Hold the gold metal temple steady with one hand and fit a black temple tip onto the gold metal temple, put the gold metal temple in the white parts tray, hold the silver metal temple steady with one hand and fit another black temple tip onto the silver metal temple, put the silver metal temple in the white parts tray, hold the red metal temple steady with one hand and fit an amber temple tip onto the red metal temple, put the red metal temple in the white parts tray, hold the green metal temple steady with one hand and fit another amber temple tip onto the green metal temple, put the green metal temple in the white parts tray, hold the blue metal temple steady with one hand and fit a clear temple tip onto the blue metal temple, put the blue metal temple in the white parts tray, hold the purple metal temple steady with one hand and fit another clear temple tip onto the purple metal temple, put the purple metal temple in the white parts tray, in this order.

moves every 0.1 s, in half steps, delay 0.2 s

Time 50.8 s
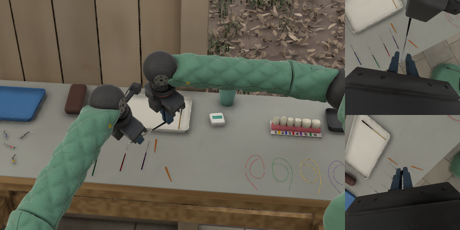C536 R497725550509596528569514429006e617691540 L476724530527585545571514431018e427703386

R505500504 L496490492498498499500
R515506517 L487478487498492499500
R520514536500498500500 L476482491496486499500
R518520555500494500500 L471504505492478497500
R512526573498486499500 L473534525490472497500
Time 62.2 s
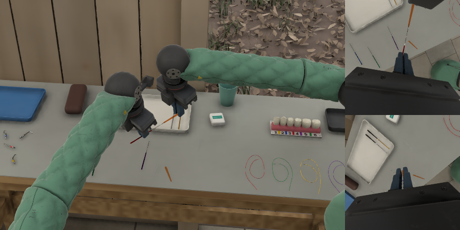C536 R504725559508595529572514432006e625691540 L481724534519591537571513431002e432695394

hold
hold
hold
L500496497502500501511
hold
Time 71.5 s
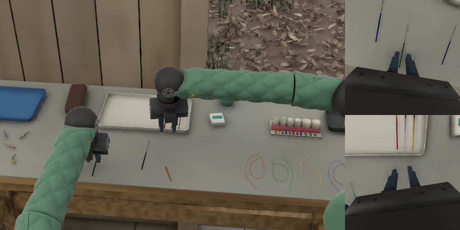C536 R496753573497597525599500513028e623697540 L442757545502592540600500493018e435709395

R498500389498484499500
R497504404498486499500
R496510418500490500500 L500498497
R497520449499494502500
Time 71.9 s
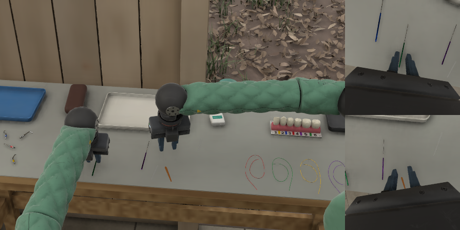C536 R496753551494597524597500523028e626698539 L442757545502592540600500494018e436709395

R497526478
R499518494498498499500
R500504497
hold
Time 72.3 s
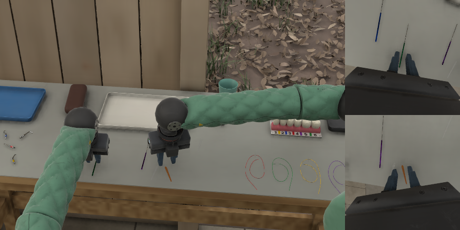C536 R496758542493597523596500527028e626701539 L442758545502592540600500494018e436709396

hold
hold
hold
R499510504500502500492e490506500 L501510506
R497524510e490508500 L503522512
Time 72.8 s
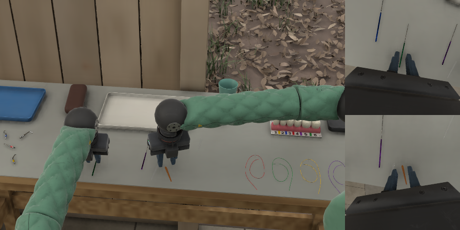C536 R496758542493597523596500528028e625701539 L442757545502592540600500494018e436709395

R497526510 L504526511
R499518504 L502518504
R500508500 L500508500
R501504498 L500502497
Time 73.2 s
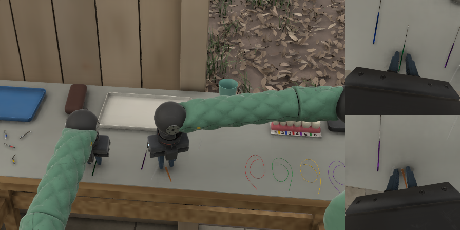C536 R495762544494597523596500527020e625701539 L442762547502592540600500494018e438711398

hold
hold
R501500498500500500480 L500500497500500500482
hold
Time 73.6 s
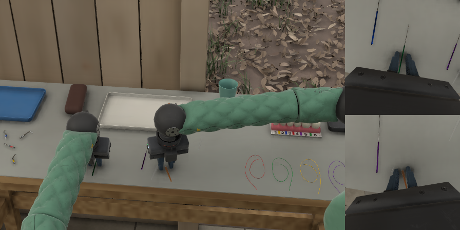C536 R495763544494597523596500527020e625702539 L442763547502592540600500494018e438712398

hold
R500500497
R500498497
R500488497
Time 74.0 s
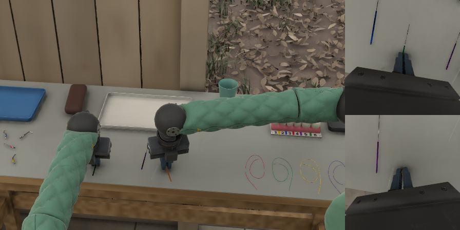C536 R495763544493597523596500527006e625702539 L443763547503592540600500493002e438712398

R501474498500504500500 L500498497
R504456501500516503500 L500488497
R506448505499528504500 L502474497
R511444511499536504500 L508452496500508500500
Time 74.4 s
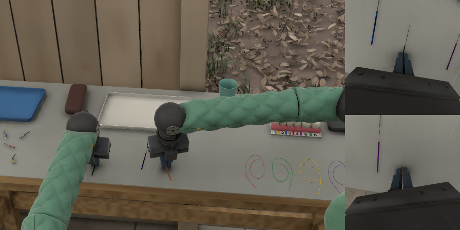C536 R495762544494597523597500526006e625702539 L442763547503592540600500493002e438712398

R516446515500536503500 L517442491500518503500
R520450520500536503500 L536436483501526506500
R520454523500536503500 L556436478501530506500
R520454526501536506500 L568436475501534506500
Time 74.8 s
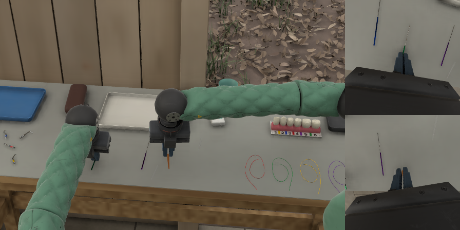C536 R497752547496597524600503504006e626699539 L444756547504592540599501488002e437708397

R522454527501536506500 L572438473501536506500
R523454529502538504500e502486501 L573436471503536505500
R522454527502536504500 L572436473503536505500
R520454523502536504500 L572440473502536504500
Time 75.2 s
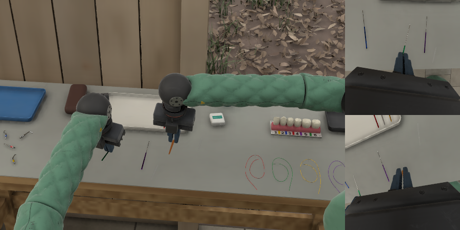C536 R501743553499597525597507478006e628697539 L457744542509592539594506465002e434703395

R521456524502536504500 L569442473502534504500
R520454526503536505500 L563448475503530505500
R522456527503536505500 L553454478505526504500
R521456524503534505500 L542464482503520502500
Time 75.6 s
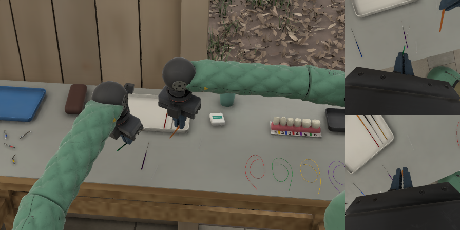C536 R506734559503597525588510453006e630693539 L471732537515591538582510443002e433699394

R517460521503532502500 L528474487502514501500
R503472505502520501500 L516484492
R488488486 L505492497
R485494480
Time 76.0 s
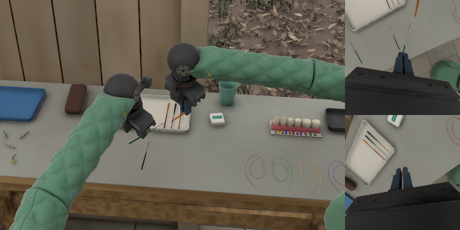C536 R510726564506596526574514434006e632691539 L480725534518591538572514432002e432696394

R487496485
R495496491 L501496496
hold
hold
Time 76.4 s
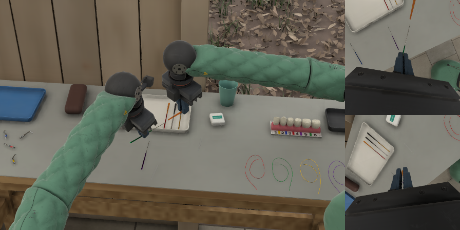C536 R508725562507596526572514432006e629691540 L481724534519591538572514432002e432696394

hold
hold
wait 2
R501496493500504500500
R500496487
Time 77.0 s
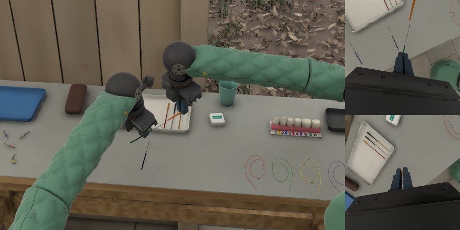C536 R507725562507596526572514432006e629691540 L481724534518591538572514432002e432696394

R500498487
R499496492500502500500
R499496494
R498496496
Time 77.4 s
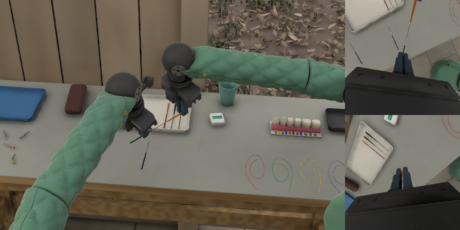C536 R507725560507596526570514430006e628691540 L481724534518591538572514432002e432696394

hold
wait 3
R498496493
R495496491
R493496489
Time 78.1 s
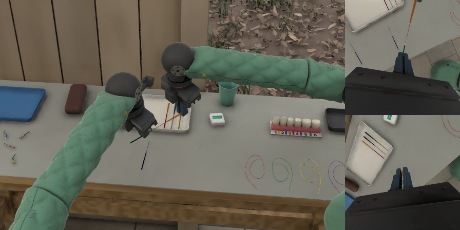C536 R507725560507596526570514430006e628691540 L481724534518591538572514432002e432696394

hold
hold
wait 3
R496496492
R491496488
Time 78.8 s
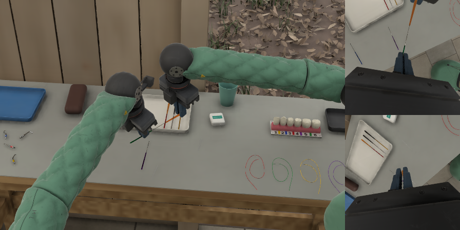C536 R506725559507596526570514430006e627691540 L481724534518591538572514432002e432695394

R488496486
R490496487
R493496489
hold
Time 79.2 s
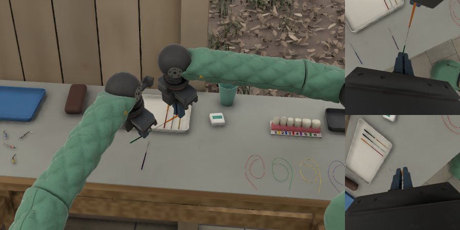C536 R505725558507596526570514430006e626692540 L481724534518591538572514432002e432695394

hold
hold
L500496497500502500511
hold
hold
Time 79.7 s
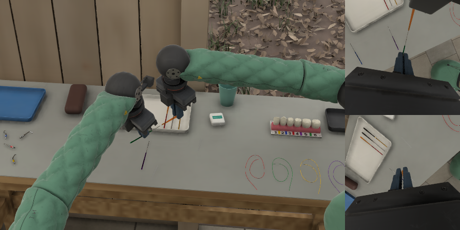C536 R504725557507596526570514430006e625692540 L481724534518591538572514432002e432695394

hold
hold
hold
L491498488507500495500
L477500471515502487500
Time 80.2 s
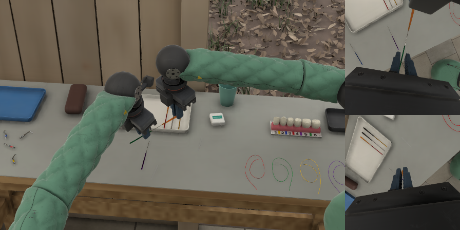C536 R504725557507596526570514430006e625692540 L481724534519591537571514431013e432695394

L469500465518502484500
hold
L497496495
hold
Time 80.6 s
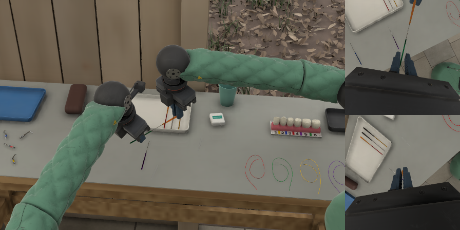C536 R504725557507596526570514430006e625692540 L477724530525586544571514431013e427701386

R503496500 L501498498
L501496496500500500487
hold
R498496496
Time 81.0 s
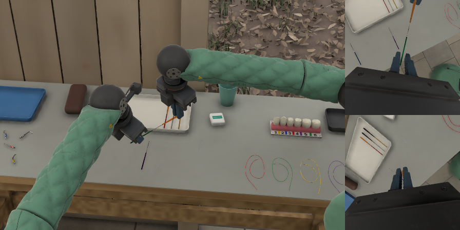C536 R504725557507596526570514430006e625692540 L477724530526585545571514431013e427702386

hold
R499498494
R495496491e482498501 L501496498
R486496482
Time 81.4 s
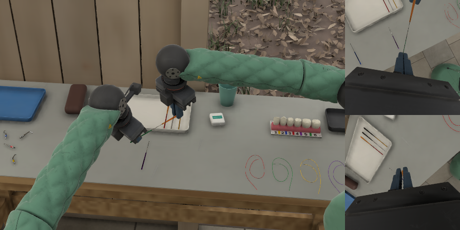C536 R504725557507596526570514430006e625692540 L476724529527585545571514431000e427702385

R482496478
R483498476
R482496478
R482496478
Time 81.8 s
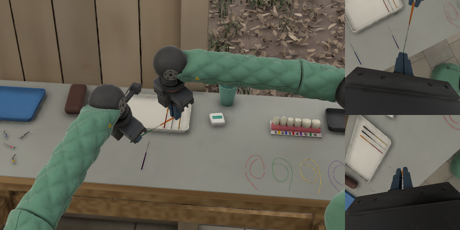C536 R502725555507596526570514430006e623691540 L476724529526586544571514431000e427702385

R480496474
R480496474
R483496476
R486496482
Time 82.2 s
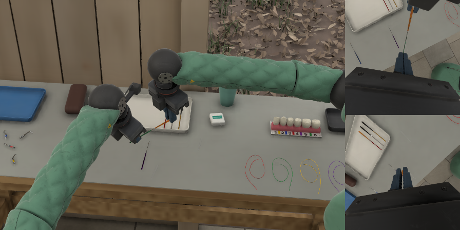C536 R499725552508596526570514430006e619691540 L476724529526586544571514431000e427702385

R493496487
hold
hold
R499496494
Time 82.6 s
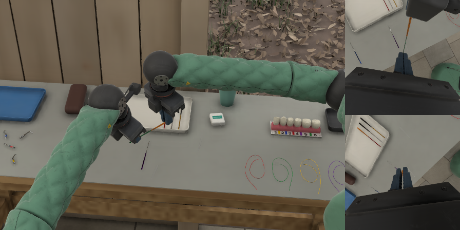C536 R496725549508596527570514430006e617691540 L476724529526586544571514431000e427702385

R501496496
R502498497
R504498498
R504496498
R503496500
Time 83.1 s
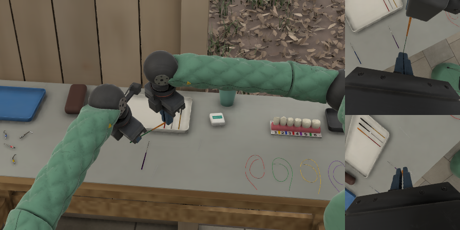C536 R497725550508596526570514430006e617692540 L476724529526586544571514431000e427702385

hold
hold
hold
hold
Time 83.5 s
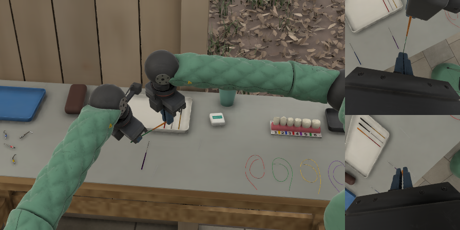C536 R497725550507596526570514430006e618692540 L476724530526586544571514431000e427702386

L500496497501500498518
hold
hold
hold
R503496500 L498494496
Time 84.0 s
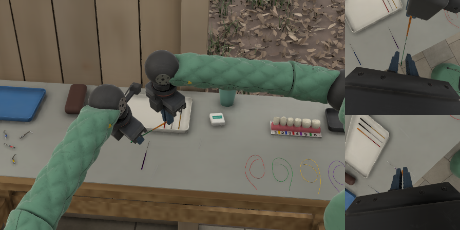C536 R497725550507596526570514430006e618692540 L476724530527585545571514431018e427702386

R510504510 L492484491500496500500
R516512525 L481474485498492499500
R513520548500496500500 L461476492496488499500
R505524568500490500500 L444492507494484498500
R497528584500480497500 L432518528494478498500
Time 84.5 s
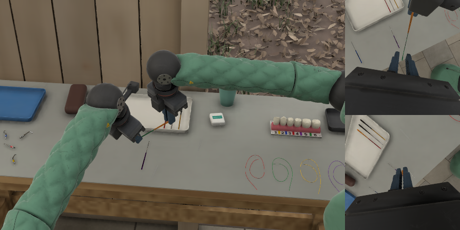C536 R499727553507596526570514430006e620692540 L474722528526585545573513433018e426701384

R490530597499472494500 L425540543494474498500
R487530601498468493500 L423552549492472497500
R485530603497468495500e462504500 L422554551494470495500e535522546
R487530604498466496500 L422552551495470496500e541522552
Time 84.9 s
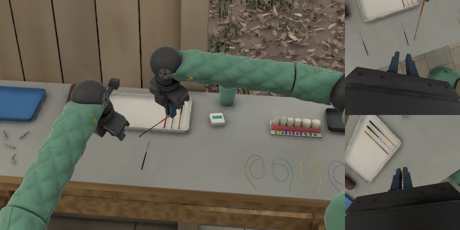C536 R498733570506597525578511439006e620693540 L461725533521587545582509443018e427700386

R487528604499466494500 L422550551497470498500
R487526601499468494500 L422548551497470498500
R487528601501468496500 L423550549497470498500
R486530606501466496500 L425552550497470498500
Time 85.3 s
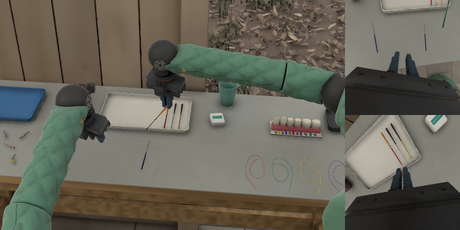C536 R496740591505597524591506458006e614694540 L445737545515588544592504461018e433702394

R487530604499468494500 L427550547498472499500
R487532594500474497500 L441544540498476499500
R489538583501478498500 L453542531498478499500
R492548555501486498500 L476536521499486502500
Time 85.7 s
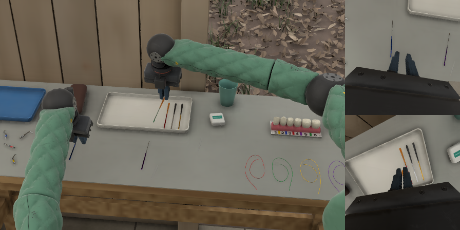C536 R493747613504597523598501479006e604695539 L430748555509589544598500480018e442703404

R496552528 L490530510500492503500
R498544506 L499514502
R501530498502500501510 L500502497
R499512494502500501508
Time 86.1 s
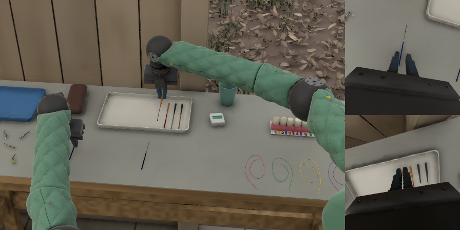C536 R491758626503597522599500490006e593698538 L423756561504590543600500490018e450704412

hold
R500496497
hold
hold
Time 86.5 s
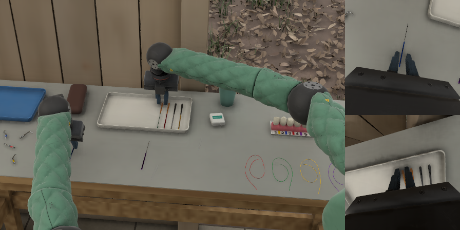C536 R491762626502597523599500490014e593700537 L423757561504590544600500491018e450704412

hold
R501496496
R500498497500500500486
hold
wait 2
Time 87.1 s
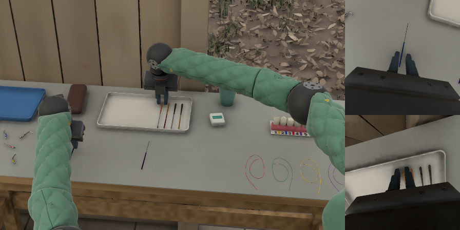C536 R491763626502597523599500490008e593700537 L423757561504590544600500491018e451704412

R501496496
R501486496
R501472496 L504494495500500500506
R501450496 L519490492501500498500
R499438492 L537484491503502500500
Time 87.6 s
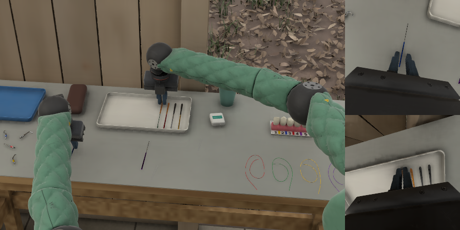C536 R491762626502597523599500490006e593700537 L423757561504590544600500491018e451704412

R492440468500502500500 L555478488503504500500
R483456441500504500500 L570472489503504500500
R473474418500506500500 L587470487504506498500
R467488406500508500500 L599466484504506498500
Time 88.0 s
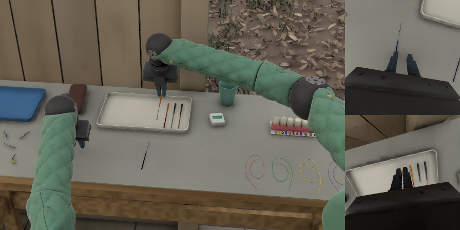C536 R490752624502597523599500489006e595696538 L429755560504589544599500490024e447705409

R468498404498508499500 L602466483504506498500
R470498408498508499500 L605466483504508498500
R473498418500508500500 L605466483504508498500
R477498429500506500500e478508496 L600470487504506498500e516516512
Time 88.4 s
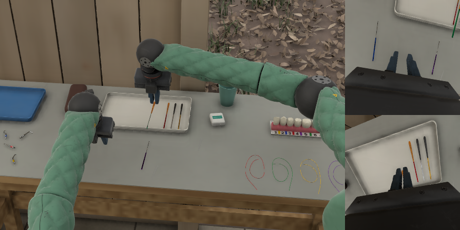C536 R485750606504597524599500484006e598696539 L448750558507588547599500486024e443705404

R483498444e478506496 L584490503503506500500e530520523
R488498460497502500500 L563512517503506500500
R494500478 L537526524503504500500
R497498490500502500500 L517524521
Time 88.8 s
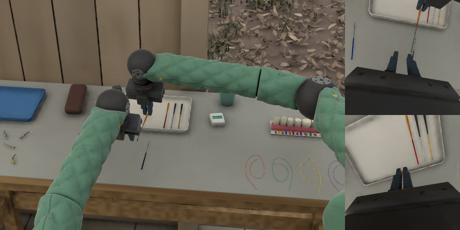C536 R480750592505597524598500480006e598696539 L468745556509587549598500481024e443706404

L506514512
R501494496 L502500501
hold
hold
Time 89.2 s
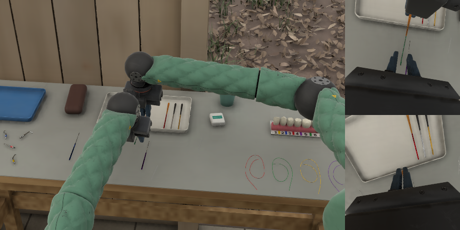C536 R479750590505597523598500479006e598697539 L473750561510586549598500480024e447709408

R500496497
hold
L500496497500502500476
hold
hold
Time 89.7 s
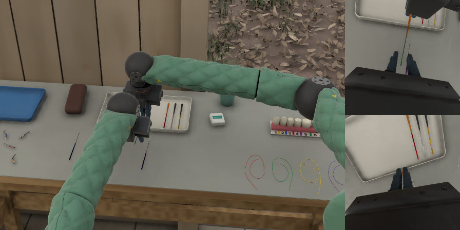C536 R479750589505597523598500479006e598697539 L473750561510586550598500480024e447709408

hold
hold
R501496498
hold
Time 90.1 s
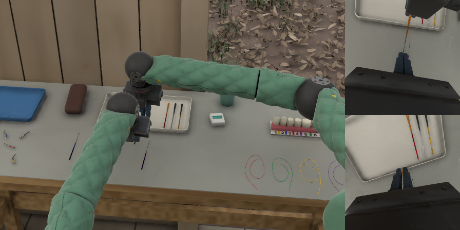C536 R479750589505597523598500479006e598697539 L473750561511586549598500479000e447709408

R503496500
R502496501
L501496496
hold
hold
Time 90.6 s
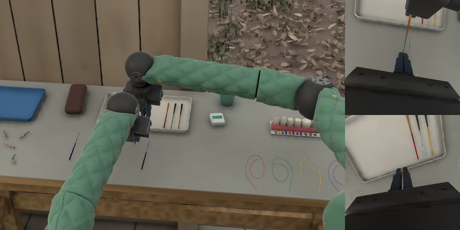C536 R479750590505597523598500479006e598697539 L473750561511586550598500479000e447709408

L501496496500500500518
hold
hold
hold
R503498505 L497488490
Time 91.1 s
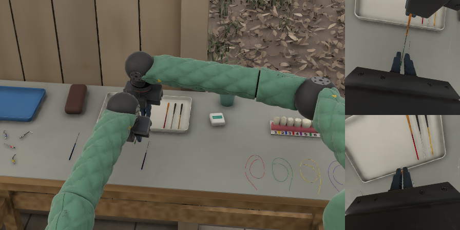C536 R479750590505597523598500479006e598697539 L473750561510586550598500479018e447709408

R507504523 L493474479500498500500
R514508544500498500500 L477466474
R519506563500496500500 L454470474497496500500
R528500581500492500500 L427484483497494500500
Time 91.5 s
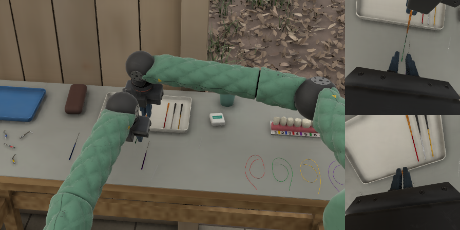C536 R480751592505597523598500479006e598697539 L472748560510586549598500480018e446708407

R536494594502492501500 L407500496496494499500
R538494601502492501500 L398514504494494501500
R536500600502490501500 L393518507494494501500
R528514581503492500500 L388518506496492502500
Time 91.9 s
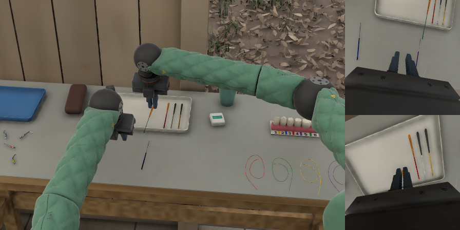C536 R485752608504597522599500483006e597697538 L459745557509587548599500483018e442705404

R517536549503494500500 L389516505496492502500
R508544519 L402516505498492503500
R505538504 L419518505499494502500
R501522498 L442522506499496502500
